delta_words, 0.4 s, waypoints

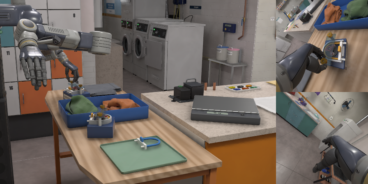R -317 273 1111, 11 94 -33, 41 -34 -84, 96, tips 15 -12 123, 21 106 124, 4 106 125, -13 107 122, -28 104 102. L -460 561 2417, 0 100 0, -96 0 28, 20, tips 15 -27 125, 24 -63 126, 6 -63 125, -10 -43 56, -22 -42 51. Base. Camera 699, 0 26 97, 100 -1 0

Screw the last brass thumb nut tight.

R right 0 tipaway 0 L right 2 ccw 33 open 12t501506500i500491500m500493500r500501502l501502502 B500500500
